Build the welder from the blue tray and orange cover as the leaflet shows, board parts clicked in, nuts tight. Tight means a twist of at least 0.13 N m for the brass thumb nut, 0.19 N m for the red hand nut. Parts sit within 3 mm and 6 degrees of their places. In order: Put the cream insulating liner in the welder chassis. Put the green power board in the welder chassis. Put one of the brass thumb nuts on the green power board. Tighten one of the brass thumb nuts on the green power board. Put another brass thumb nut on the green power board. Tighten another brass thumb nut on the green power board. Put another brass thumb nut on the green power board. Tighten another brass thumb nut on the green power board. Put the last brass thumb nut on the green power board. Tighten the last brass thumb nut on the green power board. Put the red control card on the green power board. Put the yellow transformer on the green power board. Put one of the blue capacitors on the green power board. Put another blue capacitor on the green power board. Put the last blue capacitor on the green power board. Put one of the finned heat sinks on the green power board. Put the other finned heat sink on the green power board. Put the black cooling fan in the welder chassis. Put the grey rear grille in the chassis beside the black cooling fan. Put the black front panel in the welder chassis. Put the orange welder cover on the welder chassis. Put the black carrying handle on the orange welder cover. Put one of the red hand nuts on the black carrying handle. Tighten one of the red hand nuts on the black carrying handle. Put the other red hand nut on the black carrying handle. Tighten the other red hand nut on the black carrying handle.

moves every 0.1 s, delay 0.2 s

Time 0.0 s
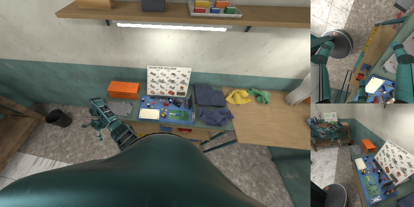C558 R409687312500600500518500598148t500416653i573542653m427542653e460627284

hold
R498501503503497502500
R495503509507492505500
R492504513510486508500
R489504516513482510500
R488503517515479510500
R488501516516476509500
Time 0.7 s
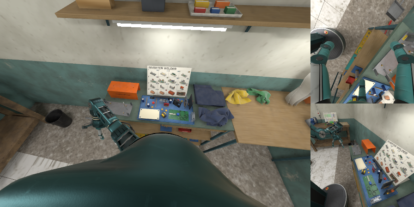C558 R406688317490599511503490599148t500416653i573542653m427542653e461628283

R489500514515475508500
R491500511514474506500
R493499507514473505500
R495498504513472503500
R498498501511472501500
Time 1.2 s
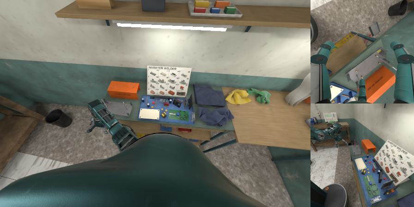C558 R400689324468591526466464587148t500416653i573542653m427542653e462630281

R500500498510472499500
R503501496509471497500
R505501494508471496500
R508501492506471494500
R511502491505471493500
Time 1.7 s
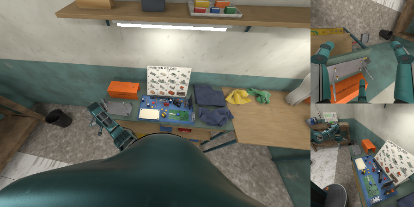C558 R399688324452586520426449543148t500416653i573542653m427542653e464633278

R512502492505471493500
R514502492505471492500
R515501494505471491500
R516501495505472491500
R517500497505472490500
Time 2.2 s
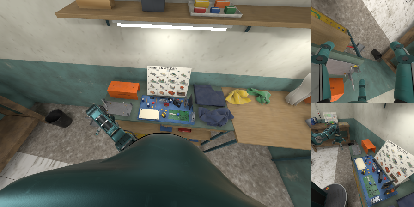C558 R405689320456590505410457497148t500416653i573542653m427542653e465635275

R517500500505472490500
R517499503506472489500
R518498505506473488500
R519497507506473487500
R519495510507473487500
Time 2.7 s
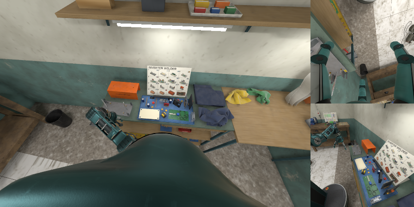C558 R416689319477597495422479441148t500416653i573542653m427542653e467637272

R519493512508474486500
R520492513508476484500
R521490514507477482500
R522487515507477481500
R521485514506480481500
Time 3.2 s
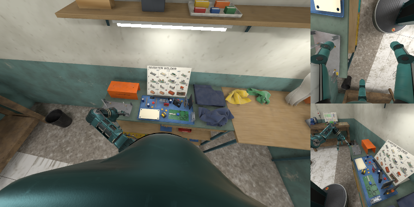C558 R428686326506600503458506409148t500416653i573542653m427542653e469639269

R520485512505483482500
R518486510504486483500
R516487508503490485500
R512489506503493489500
R509492504502495492500
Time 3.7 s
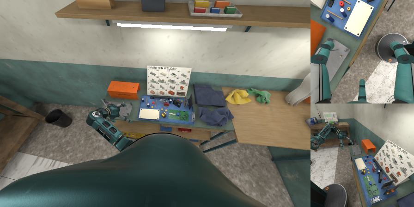C558 R439678334535592519495522403148t500416653i573542653m427542653e471640267

R506495502501497494500
hold
hold
hold
hold
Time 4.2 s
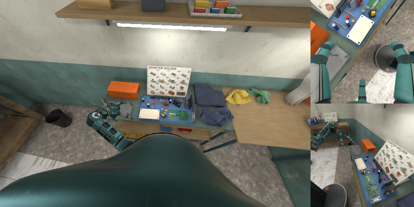C558 R443674335544586524504525403148t500416653i573542653m427542653e471641266

B500500501
B500500509
B500500522
R499500500 B500500537
B500500549
R498500499 B500500560
R499500499500499500500 B500500567
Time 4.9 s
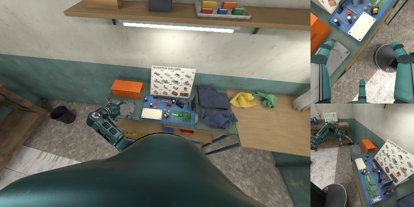C558 R443674335544587524504525403148t500416653i573542653m427542653e470641266

B500500571
B500500572
B500500570
R500500500 B500500565
B500500557
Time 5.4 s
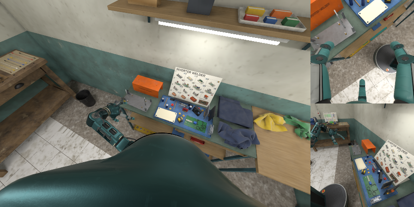C558 R443674335544587525505525403148t500416653i573542653m427542653e471641266

B500500546
B500500533
B500500519
R502500501 B501500509
B505500511
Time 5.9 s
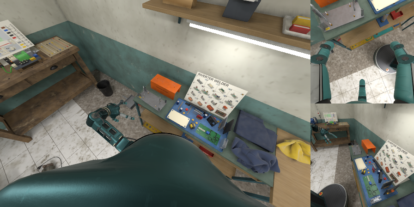C558 R443675335544586525505525403148t500416653i573542653m427542653e471641266

R501500501500501500500 B512500525
R500500501 B518501541
R499501502 B524501554
B528502562
R499501501500499500500 B530502568
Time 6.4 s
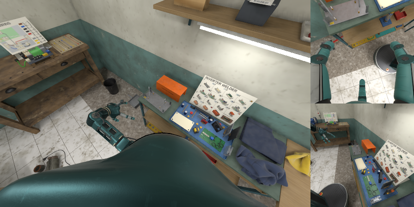C558 R443674336544586525504525403148t500416653i573542653m427542653e471641267

R499500500 B531502569
B531502567
B528502562
B524501553
B519501541
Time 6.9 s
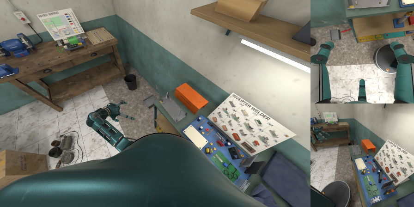C558 R443674335544586525505525403148t500416653i573542653m427542653e471641266

B512501528
R501499498 B505500513
R502499498500501500500 B502500498
B503500486
B506500474
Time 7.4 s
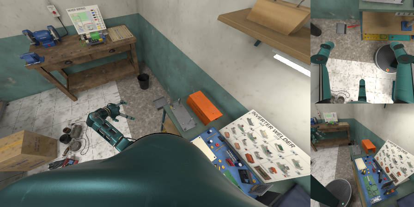C558 R443675335544586525505525403148t500416653i573542653m427542653e472641265

B509500464
R501501504 B511500454
B513500445
B516499437
R501499499 B517499430
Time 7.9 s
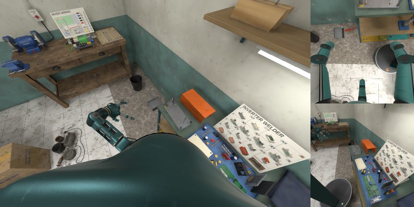C558 R443675335544586524504525403148t500416653i573542653m427542653e472641266

B518499426
B519499423
B520499422
R501500500 B519499422
B518499423
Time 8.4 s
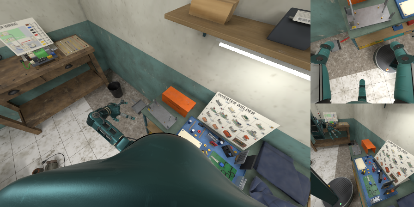C558 R443674336544586524504525403148t500416653i573542653m427542653e472641267

B518499426
B517499433
B515499440
B513499448
B510499458
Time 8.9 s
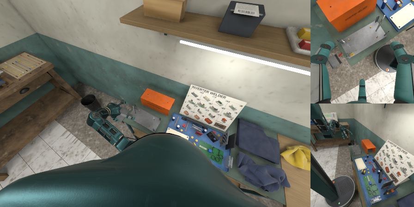C558 R443674336544587524504525403148t500416653i573542653m427542653e471641266

R499500499 B508500469
B505500480
B502500491
R499499499
hold
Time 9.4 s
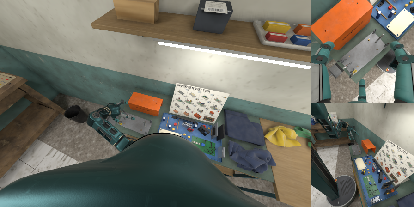C558 R443675335544587524504525403148t500416653i573542653m427542653e471641266

R499500499
hold
hold
hold
hold
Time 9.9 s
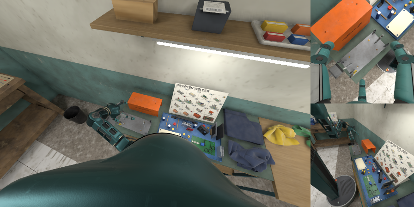C558 R443674335544586524504525403148t500416653i573542653m427542653e471641267

hold
hold
hold
R516501499500505501500t500501500i499500500m501500500
R534502497500510502500t500507500i494497500m506497500
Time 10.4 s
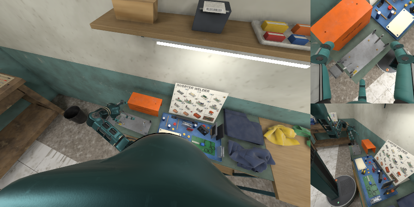C558 R443675335544586524504525403148t500416653i573542653m427542653e471641266

R546503496499513503500t500510500i493496500m507496500
R551503496499515502500t500509503i488493504m512493504
R554504496499516501500t500498500i500500499m500500499
R553504496499516501500t500500499i498499499m502499499
R553503496500516501500t500499498i501501498m499501498
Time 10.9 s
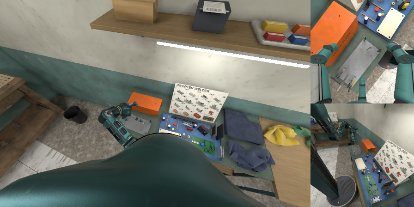C558 R464676334544589514482524405131t500426654i564537654m436537654e480644264

R553503496500516500500t500503499i499500499m501499499
R553504496499516499500t500512502i485492502m515492502
R553504496499516499500t500526502i468481501m532481501
R553503496500516498500t500499499i502501499m498501499
R553503496500516498500t500490498m487507498
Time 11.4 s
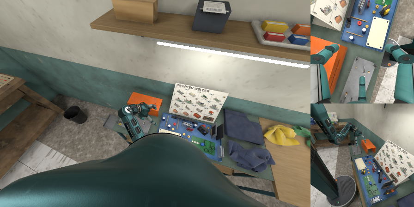C558 R491678331545589500456522413126t500428653i561535653m439535653e491647262

R553504496500516497500
R551504496499515497500t500495499
R546503497499513497500
R539504498500511497500
R524509499500507497500
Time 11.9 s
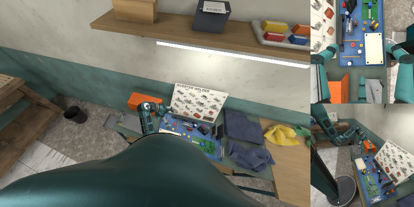C558 R523680329545588484431523432129t500427652i562536652m437536653e498647262

R510513499500503498500
R503509500
hold
hold
hold
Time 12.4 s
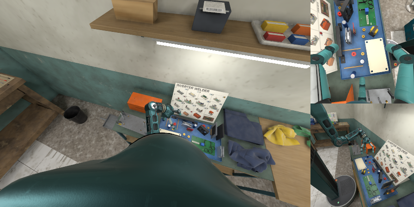C558 R532685328546586479425525438129t500427652i563536652m437536653e500647264

hold
R513500495501501500500
R528500490501503500500
R538500487502504499500
R544500486502504499500
R547500484502504499500
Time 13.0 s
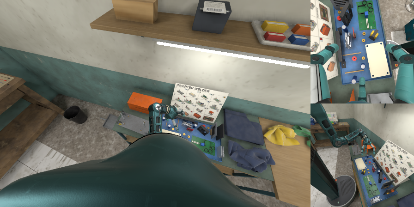C558 R540685325545587479424526441129t500427652i563536652m437537653e502648262

R547499484502504499500
R546500485502504498500
R546500485502504498500
R545500484502504499500
R544500485502504498500
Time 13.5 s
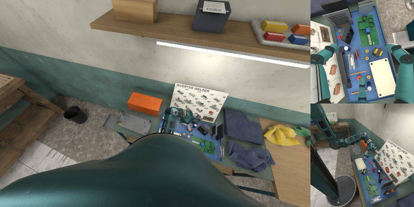C558 R563684318545587479420529447129t500427652i563536652m437537653e506648258

R540500487501504498500
R533500489501503499500
R525500492501502499500
R517499495501502499500
R509499497
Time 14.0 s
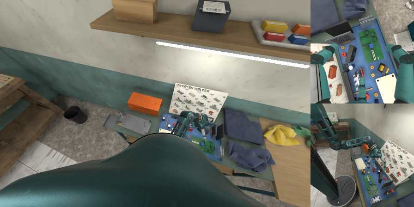C558 R587685310544587478416531455129t500427652i563536652m437537653e511648259

hold
hold
hold
hold
R484497501501499503500t500506500i495497500m504498500
R467493502503498507500
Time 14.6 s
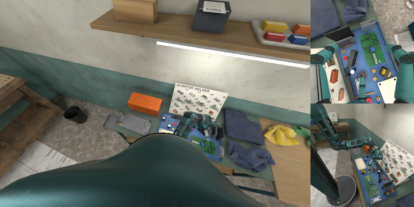C558 R591685309544587478416532456129t500427652i563536652m437537653e513647260

R457490502504497510500m504498500
R451490501504496512500t500503501i494497501m505497501
R448490501504496512500t500514501i481489501m519489501
R448490502504496512500t500499500i501500500m501500500
R448490502504496513500t500497499
